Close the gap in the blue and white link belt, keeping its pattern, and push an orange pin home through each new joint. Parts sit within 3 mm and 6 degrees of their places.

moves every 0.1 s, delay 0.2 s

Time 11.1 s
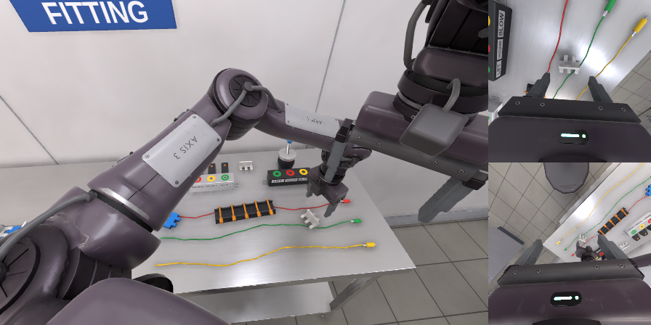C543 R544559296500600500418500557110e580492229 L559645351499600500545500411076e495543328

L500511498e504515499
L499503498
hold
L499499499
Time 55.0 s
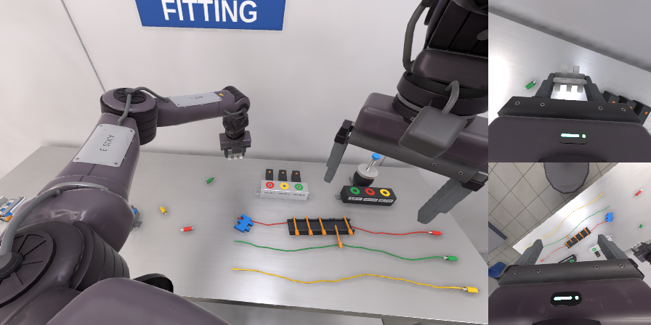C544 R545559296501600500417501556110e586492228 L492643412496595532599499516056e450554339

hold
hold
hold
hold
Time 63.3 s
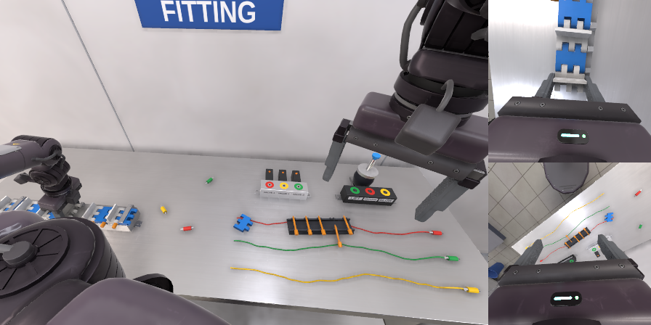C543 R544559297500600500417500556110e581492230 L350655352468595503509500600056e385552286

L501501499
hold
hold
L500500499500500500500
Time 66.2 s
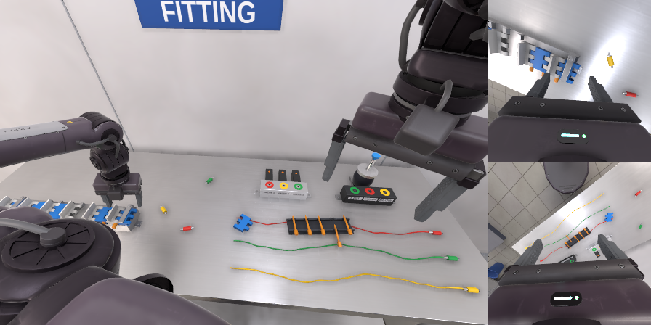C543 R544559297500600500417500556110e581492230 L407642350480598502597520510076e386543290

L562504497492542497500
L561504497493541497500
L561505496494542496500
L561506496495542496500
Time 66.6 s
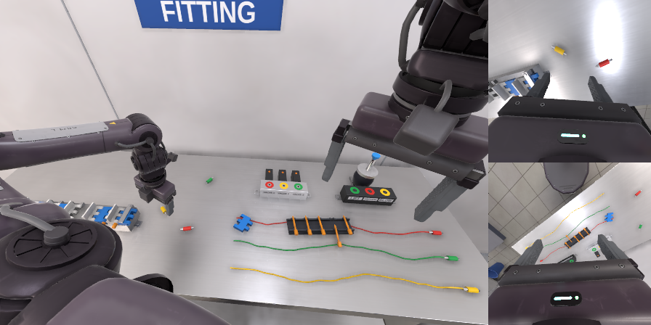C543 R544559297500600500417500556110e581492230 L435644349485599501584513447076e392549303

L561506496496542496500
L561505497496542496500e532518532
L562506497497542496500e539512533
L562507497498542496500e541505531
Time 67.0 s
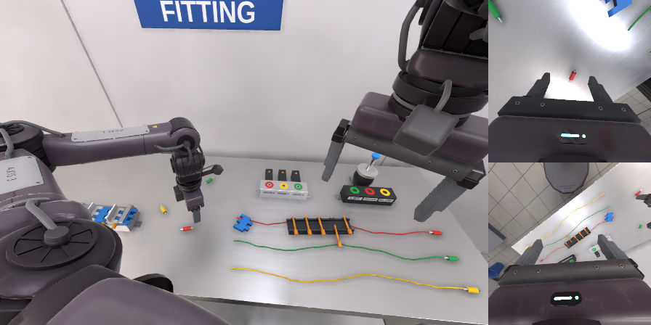C543 R544559297500600500417500556110e581492230 L462647348492600500534503406076e402559317

L560509496498541496500e545499529
L555510497499538496500e545495525
L545510497499531497500
L527511497500519498500
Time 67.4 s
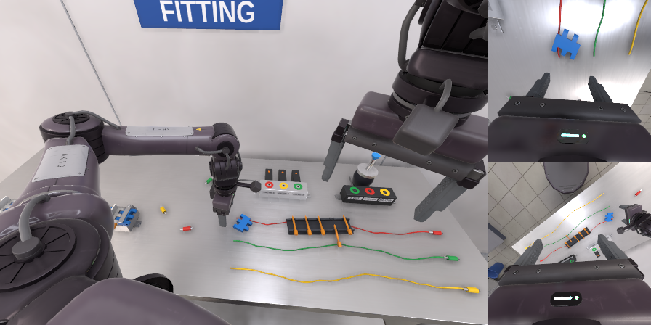C543 R544559296500600500417500556110e581492230 L488651347497600500471499404076e420561330

L512511498500509499500
L503506498500503499500
hold
hold
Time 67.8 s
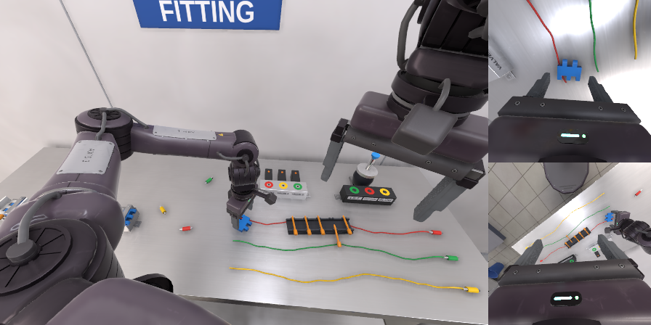C543 R543559296500600500417500556110e580492230 L499656347499600500448499415076e431562335

hold
L501500499
hold
L500502499
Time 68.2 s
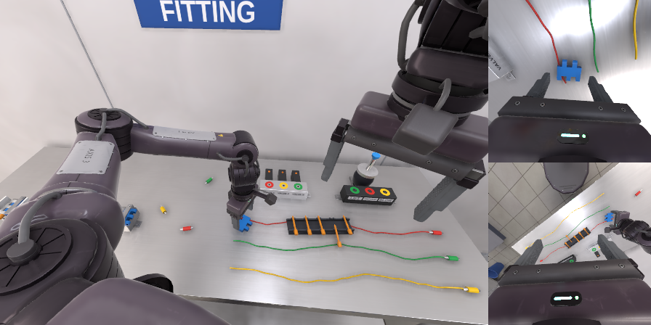C543 R543559296500600500417500556110e580492230 L499656347500600500448500415076e431562335

L500511499
L501520499501499500500
L501523499
L501520499500500500471
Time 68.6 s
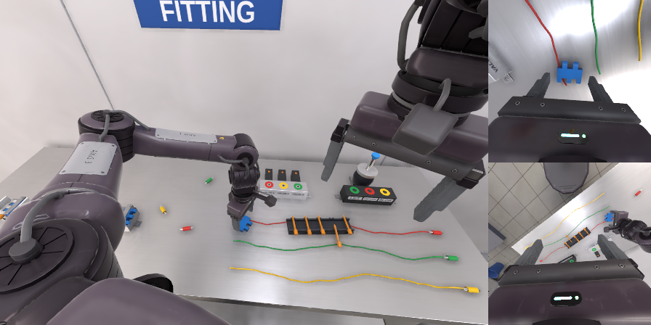C543 R543559296500600500417500556110e580492230 L499660347500600500448500414076e431563335

L501510498
hold
hold
hold
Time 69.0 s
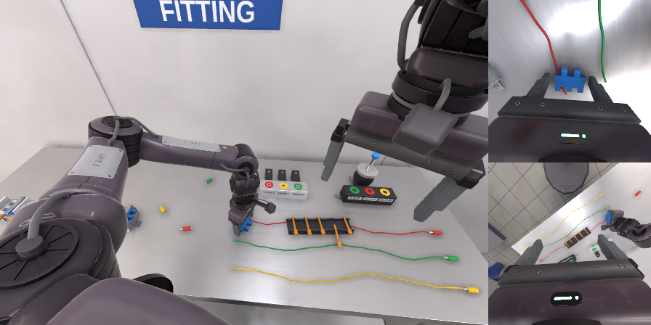C543 R543559296500600500417500556110e580492230 L499667347500600500448500414071e433566335

hold
L499496500500499500500
L497489500500497500500
L490481499500492500500
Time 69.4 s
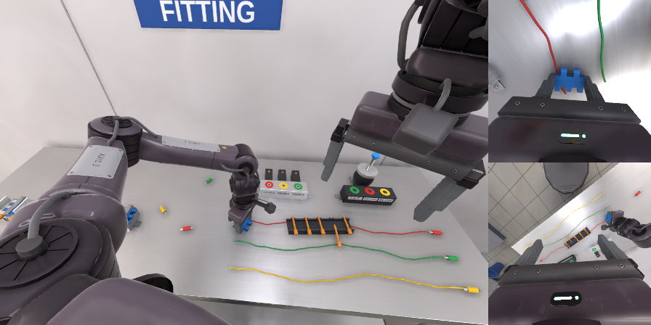C543 R543559296500600500417500556110e580492230 L499666347500600500449500414055e433566335

L474474498500481500500
L457470499500469500500
L447472500500462500500
L442478500500458501500
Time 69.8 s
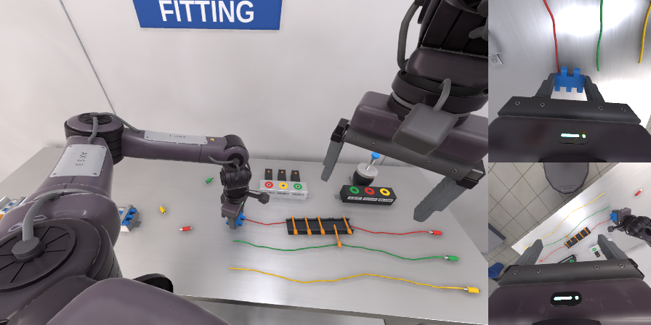C543 R543559296500600500417500556110e580492230 L491657347500600500469500405055e426563333

L441484500500456501500
L442489500500456500500
L441491500500456500500
L441491501500456500500
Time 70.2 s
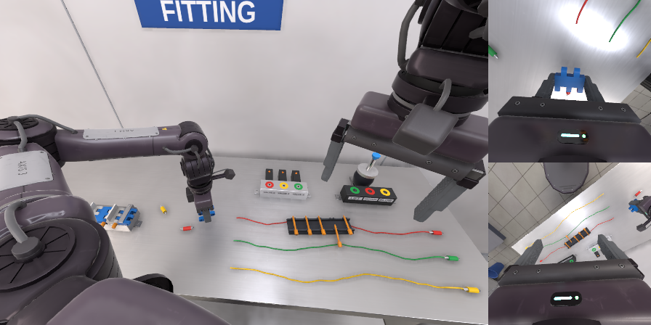C543 R544559296500600500417500556110e581492230 L466649348500600500533500405055e405557320

L441492500500456500500
L440493500500456501500e479494465
L440493501500456501500e484497467
L441493501500457500500e487494469
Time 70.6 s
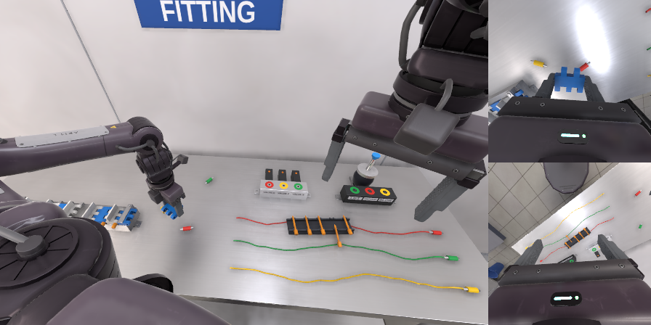C543 R544559297500600500417500556110e581492230 L439645349500600500585500447055e391552302

L441494500500457500500e493485477
L441495500500456500500e495483481
L441496500500456501500e496491484
L441497501500456501500
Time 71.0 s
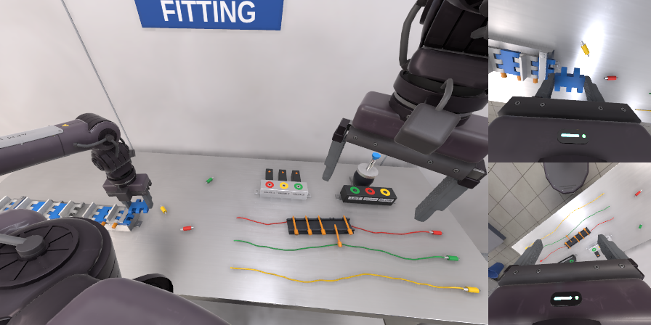C543 R544559297500600500417500556110e581492231 L413643350500600500599500512055e385548288

L441499500500456500500
L440501500500456500500
L440502501500456501500e500506504
L444504501500459501500e501510509
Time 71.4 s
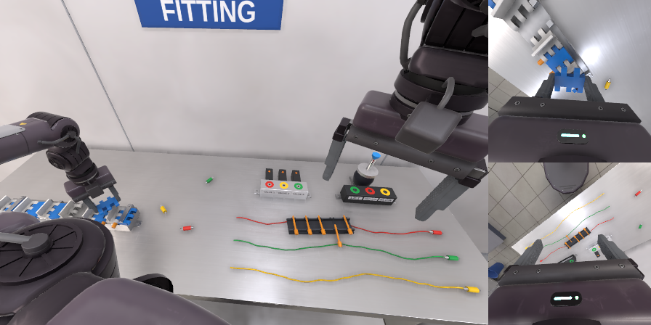C543 R544559297500600500417500556110e581492231 L386642351501600499569500572055e384545282

L453506500500465501500
L465510499500473501500
L482516499501486501500
L494518499501496500500
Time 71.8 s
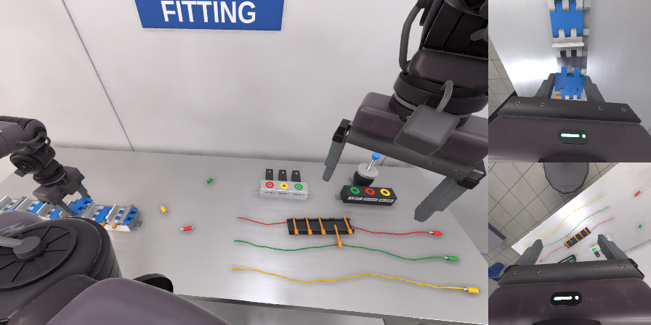C543 R544559297500600500417500556110e582493231 L363646351500600499517501599055e385548285

L500511499500499500500
L500504499
hold
L501500498
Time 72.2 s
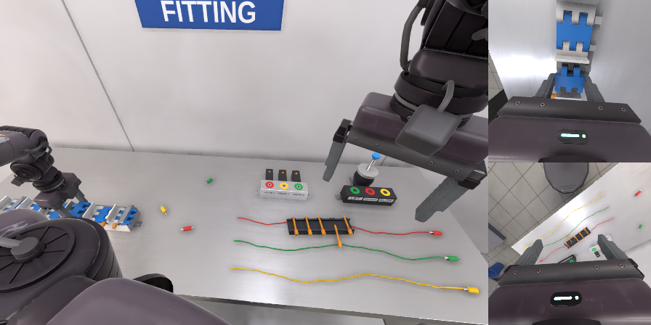C543 R544559297500600500417500556110e582493230 L360652351500600500509500600055e385550288

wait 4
L501499499
hold
L501499499
hold
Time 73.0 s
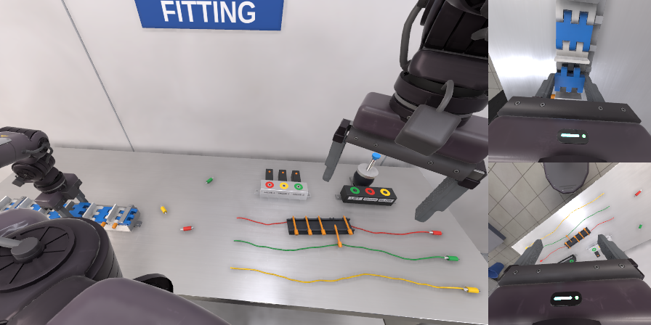C543 R544559297500600500417500556110e582493231 L360652351500600499509500600055e385551289

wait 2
L500499498
L499499498
L499501498
L500502498
L501503499
L501504499
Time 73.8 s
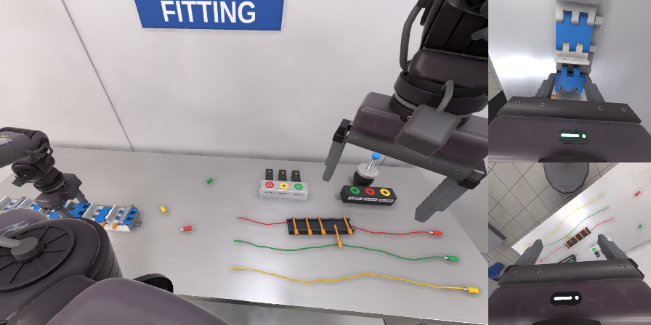C543 R544559297500600500417500556110e582493231 L360653351500600499509500600055e386551289

L501504498
L500504498
L500503498
L500502499
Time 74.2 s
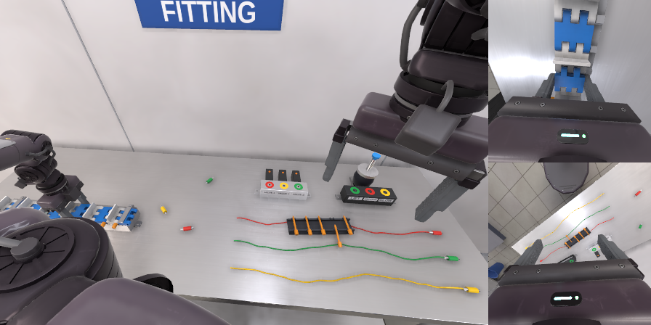C543 R544559297500600500417500556110e582493230 L360655351500600499509501600055e386551290

L501501499
hold
hold
L500500498500500500512
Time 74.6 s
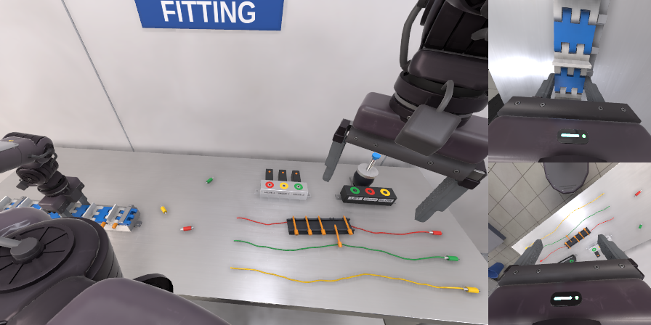C543 R544559297500600500417500556110e582493231 L360657352500600500509500600055e386551291

hold
hold
hold
hold
L501491498
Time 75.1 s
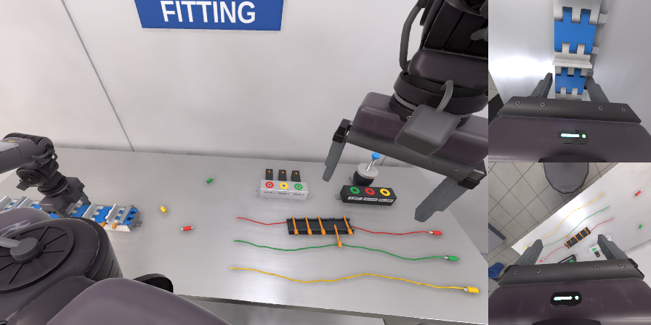C543 R544559297500600500417500556110e582493231 L360657351500600500509500600067e386551291

L501482498500500500460
L509477497500502500500
L521474497501505500500
L537475495501509500500
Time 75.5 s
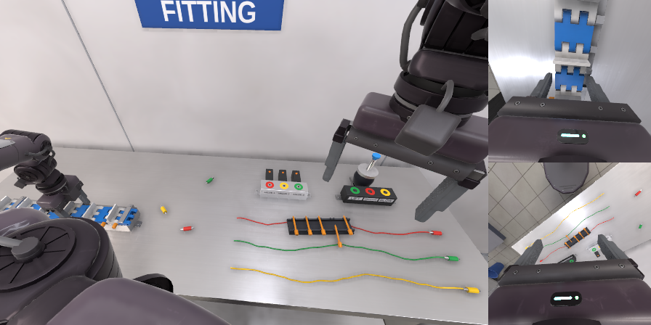C543 R544559297500600500417500556110e582493230 L360653351500600499509501600067e386550289

L552479494500512500500
L560485494500513500500e500488494
L563490493500514499500e502487501
L564495493499515499500e501495503
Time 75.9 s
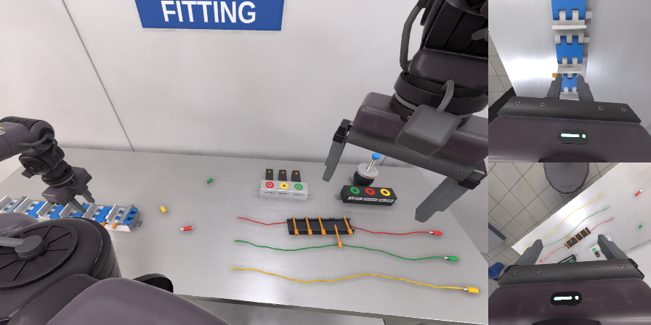C543 R544559297500600500417500556110e582493231 L375643350500600500521500598027e384547281

L564498493500515499500
L564499493500514500500
L564499493500514500500
L564500493500515499500
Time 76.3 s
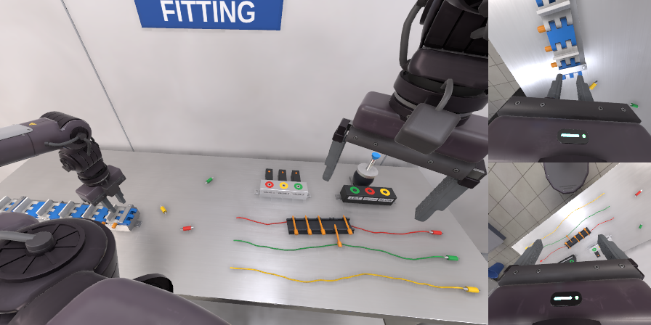C543 R544559297500600500417500556110e581493231 L403641348500600500543500590027e384543281

L563501493500515499500
L563501493500514500500
L564501493500514500500
L564501493500515500500
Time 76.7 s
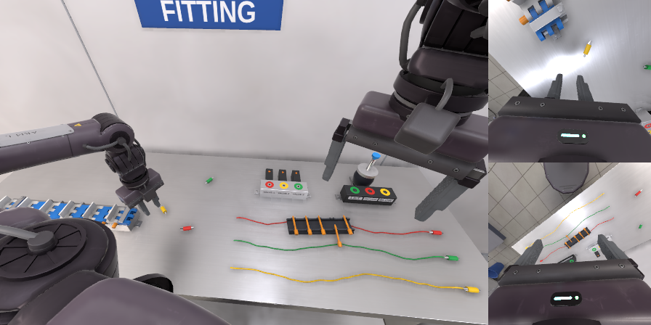C543 R544559297500600500417500556110e581492231 L431641345500600500562500579027e387546292

L564502493500515499500
L563502493500514499500
L563502493500514500500e542517545
L564502493500515500500e548511543
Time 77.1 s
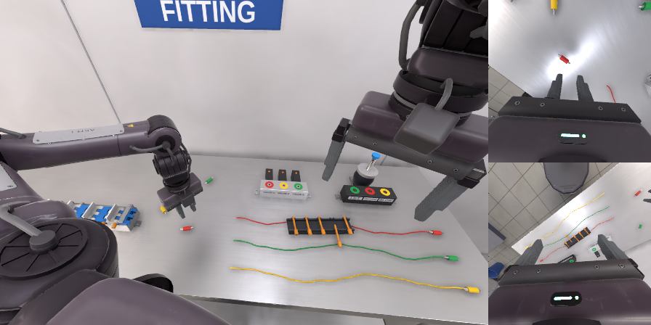C543 R544559297500600500417500556110e581492231 L459642342500600500578500563027e396554310

L564502493500515500500e554502540
L564503492500514500500e559493536
L564502493501514499500e563485530
Re498501503 L563503493500515499500e567479523
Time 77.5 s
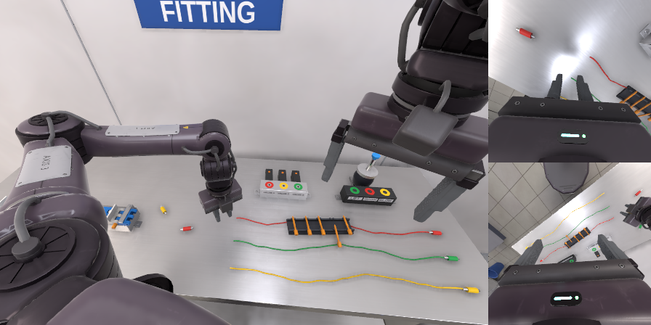C543 R544559297500600500417500556110e581493231 L487644340500600499590500544027e417559329

L563504493500515500500e569485516
L563504493501515500500e566495509
L563506492500515499500e567495501
L556509493500513499500e560497496
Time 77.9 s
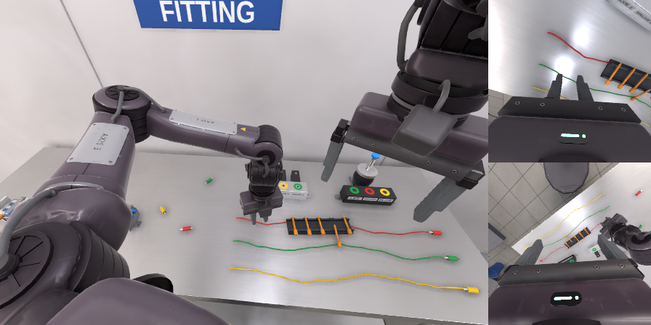C543 R543559296500600500417500556110e581493231 L515645338500600500597500523027e446552339

L546511494501510500500e549503494
L529515495500506500500e534508494
L512518497500503499500
L501514499
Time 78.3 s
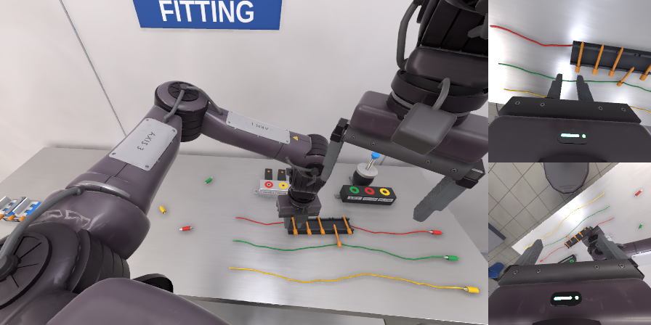C543 R543559296500600500417500556110e580492231 L539649335500600500600500504027e471551338

L498507499
hold
hold
hold
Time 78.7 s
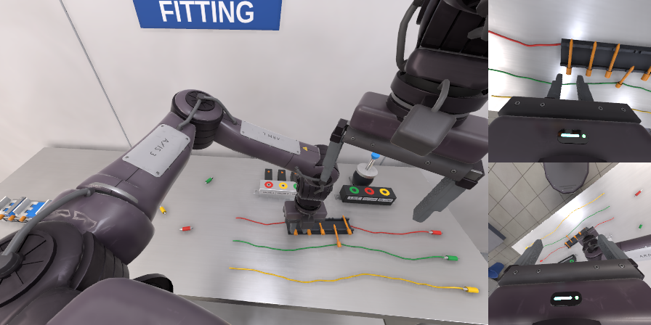C543 R543559296500600500417500556110e580492231 L542656335500600500600500501027e475554337

hold
L500499499
hold
hold
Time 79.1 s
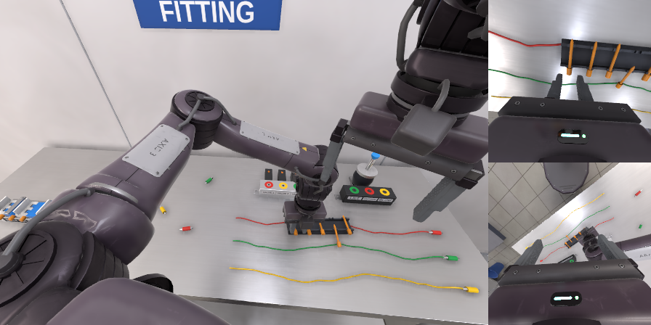C543 R543559296500600500417500556110e580493231 L542656335501600500600499501027e475554337

L499499499
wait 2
L499506499
L499513499500501501500
L499516499
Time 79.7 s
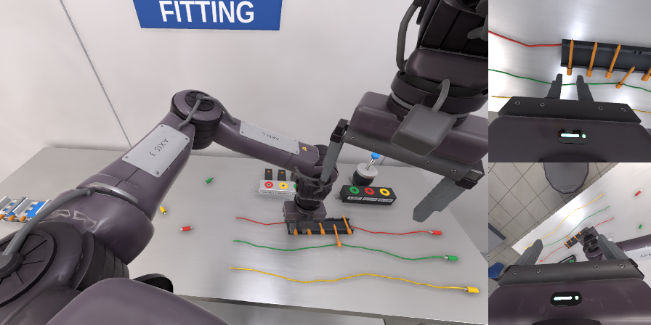C543 R543559296500600500417500556110e580493231 L542656335501600500600499501027e475554337

L500514499500500500472
L500508499
hold
hold
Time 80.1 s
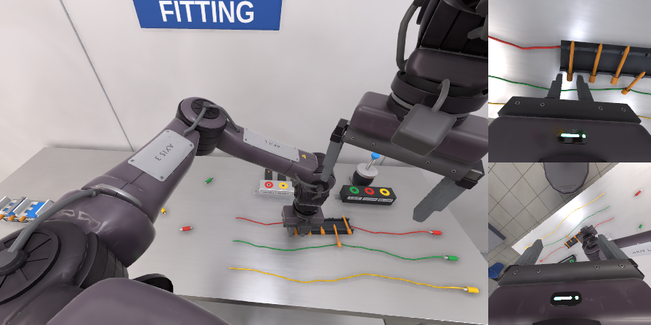C543 R543559296500600500417500556110e580493231 L542663335500600499600500500027e477558337

L499499498
hold
L500498499
L500490499
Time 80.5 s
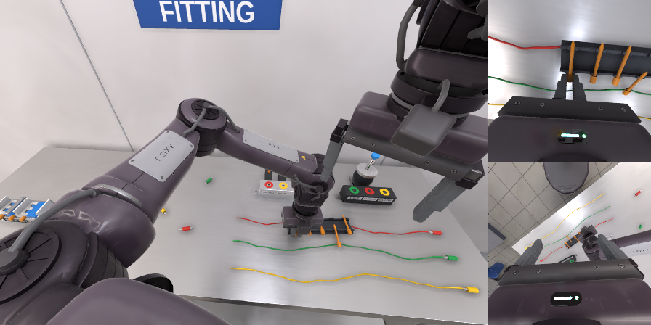C543 R543559296500600500417500556110e580492231 L542663335500600500600500500010e477558337

L498481499
L488477498
L475478498500500501500
L457482498
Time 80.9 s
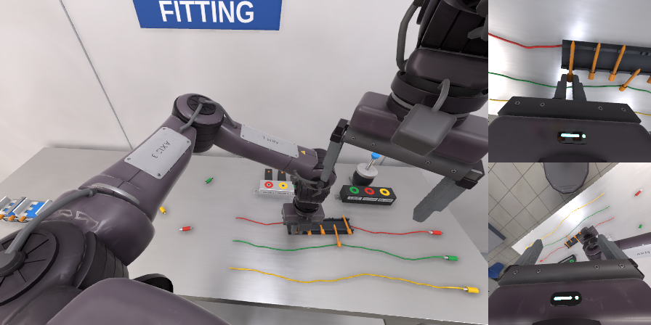C543 R543559296500600500417500556110e580492231 L541657335500600500600500500010e475556337

L443487498500501501500
L436491497500501502500e447490501
L435492497500501502500
L436492496500501502500
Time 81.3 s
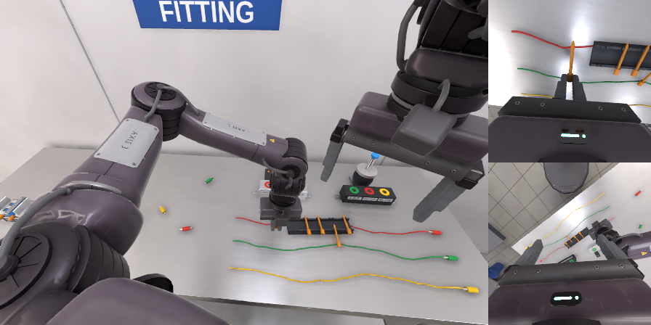C543 R543559296500600500417500556110e580493231 L521650335499600500600501499010e458551340

L437493496500501502500
L437494497500501502500
L436494497500501502500
L435494497500501502500
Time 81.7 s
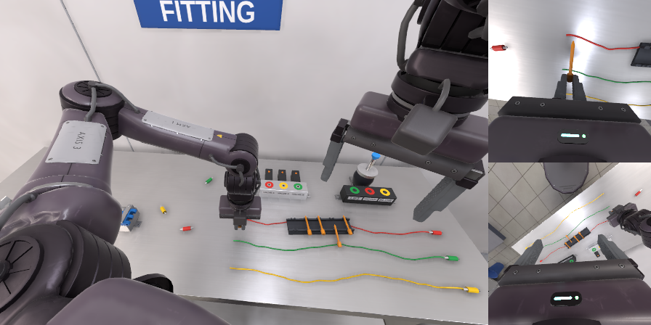C543 R543559296500600500417500556110e581493231 L493647334497600500600503498010e431549336

L435494496500500502500
L436494497501500502500
L437495497501501502500
L437495496500501503500e463509444
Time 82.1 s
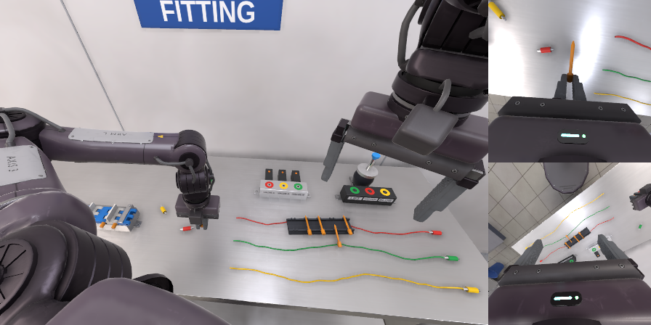C543 R543559296500600500417500556110e581493231 L464645333495600500600505497010e404553319

L436495496e472498445
L435495496500500502500e478484448
L435495497500500502500e487473454
L436495497501501502500e494465462
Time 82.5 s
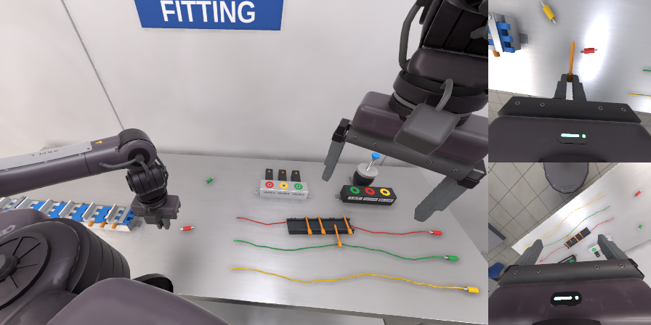C543 R544559297500600500417500556110e581493231 L436643332492600500600508496010e387556293

L436495498501501502500e498466467
L436496498501501502500
L436498497500501502500
L436499496500501502500
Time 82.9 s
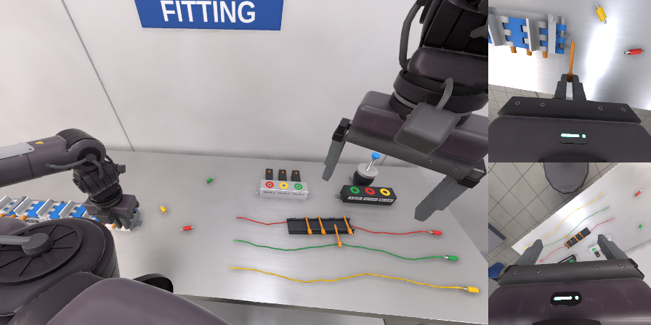C543 R544559297500600500417500556110e581493231 L407641332490599501599511495010e383543274

L436499496e501494488
L436499496500501502500e500498492
L436500497e500500499
L437501497501501502500e500500505
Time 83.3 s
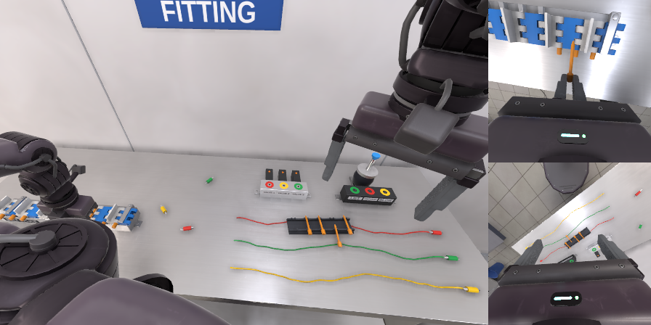C543 R544559297500600500417500556110e581493231 L379641331488599501599512494010e383538265

L437501496500501502500e500501510
L437501497500501502500e500503516
L437502497e500506523
L440502496500501502500e500510526
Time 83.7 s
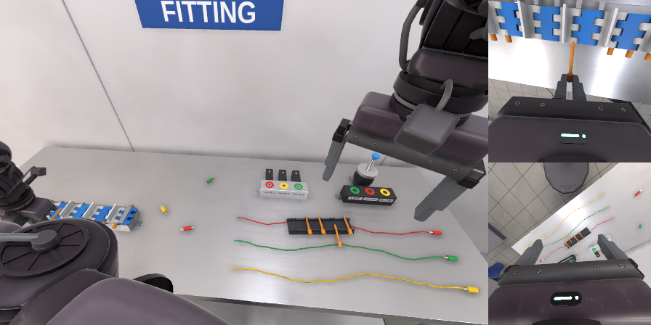C543 R544559297500600500417500556110e582493231 L350642330485599501599515492010e383537266

L446505497
L464515498501500502500
L483524499
L495526499
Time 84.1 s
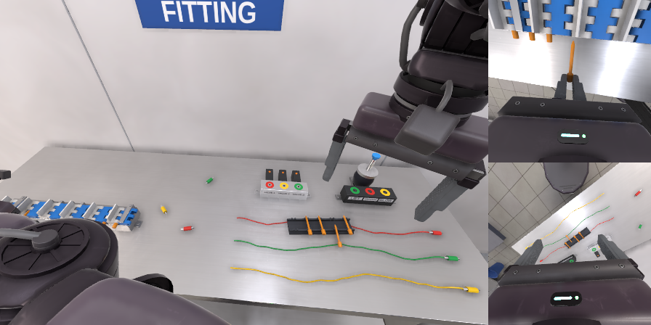C543 R544559297500600500417500556110e582493231 L325645329484599501598516491010e384542277

L500523499
L501514498
L501506498
L501502498
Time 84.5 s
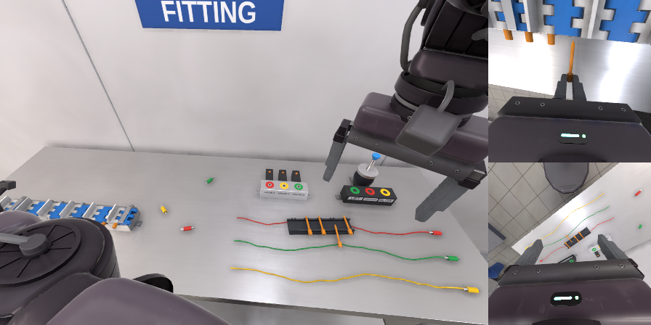C543 R544559297500600500417500556110e582493231 L323656329483598501598517491010e384548283

hold
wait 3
L502499498
hold
hold
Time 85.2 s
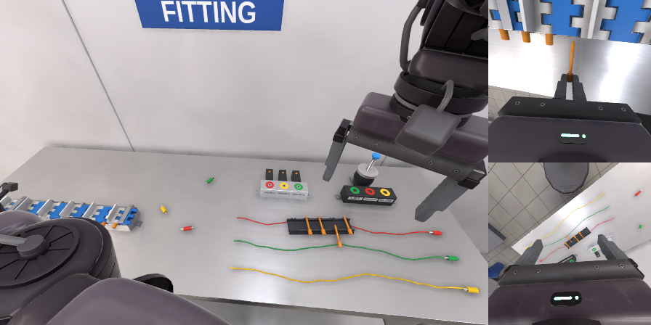C543 R544559297500600500417500556110e582493231 L322657329483598502598517491010e384549283

hold
L501499499
L501499500
L502499502
L502499503
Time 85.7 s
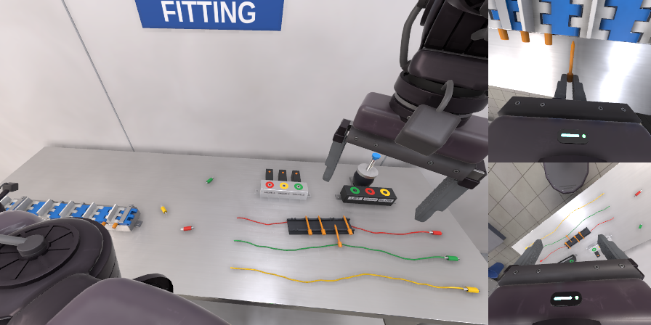C543 R544559297500600500417500556110e582493231 L323657329483598502598517491010e384549283

L501499504
L501499504
L501498504
L501498504
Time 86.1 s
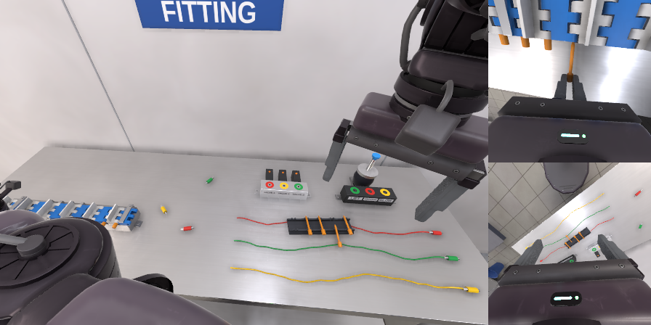C543 R544559297500600500417500556110e582493231 L323657331483598502598517491010e384550285

L501499504
L502499503
L501498503
L501499504
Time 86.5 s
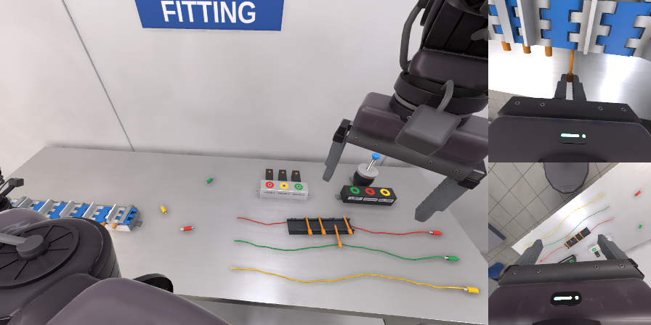C543 R544559297500600500417500556110e582493231 L323657334483598502598517491010e385550287

L501499504
L502499504
L501498503
L501498503
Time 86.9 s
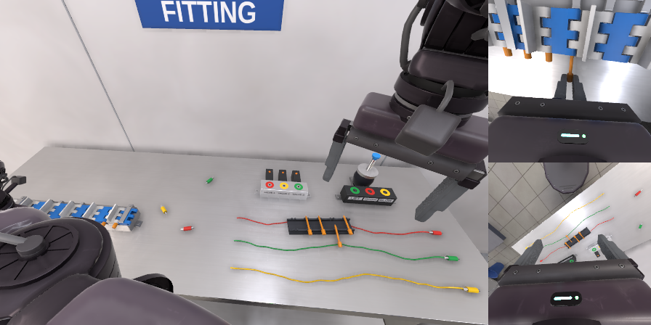C543 R544559297500600500417500556110e582493231 L323657336483598502598517491010e386551289

L502499504
L502499504
L501498504
L501498503
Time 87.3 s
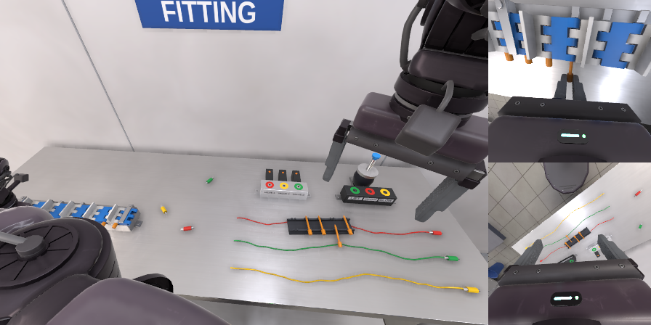C543 R544559297500600500417500556110e582493231 L324657338483598502598517491010e386552291

L502499503
L502499503
L501498504
L501498504
